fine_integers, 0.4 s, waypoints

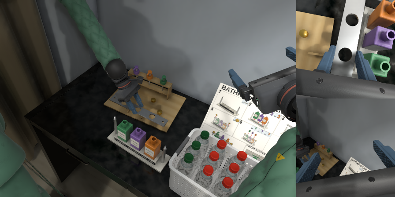R 581 -511 630, 71 67 -21, 68 -59 43, 110. L 633 -113 150, 10 -53 -84, -98 -18 0, 41. Base. Camera 129 -574 896, 55 44 -71, 66 -75 5
58116,-51053,62981,-18972,-13171,-18437,11000,63325,-11266,15030,20888,-17330,6061,4149,0,0,0

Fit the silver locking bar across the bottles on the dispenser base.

58179,-51134,62941,-18973,-13187,-18430,11000,56262,-18509,16652,20372,-17761,5919,3147,3,5,0
